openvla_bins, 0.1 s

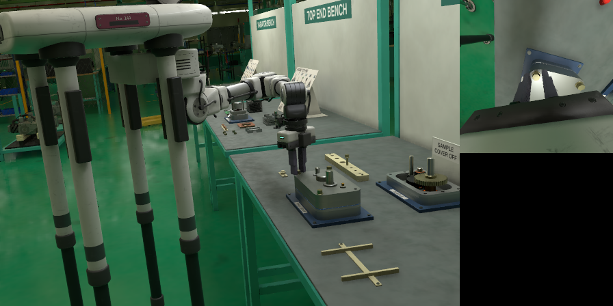R 202 48 1417, 9 97 23, 80 -20 56, 22. Base. Camera 1309, -9 -97 -23

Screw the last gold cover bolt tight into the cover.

128 123 127 128 127 128 66 128 128 128
